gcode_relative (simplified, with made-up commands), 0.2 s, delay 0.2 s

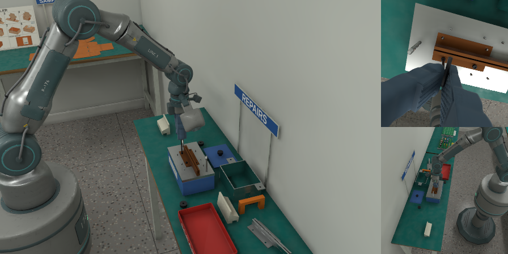R 524 214 166, -1 -1 -100, 13 -99 1, 3. Base. Camera 438 -901 898, 9 84 -53, 99 -13 -3

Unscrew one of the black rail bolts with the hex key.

G91 G1 X0.8 Y0.2 Z3.8 A-0.1 B0.0 C-2.1 S0.1
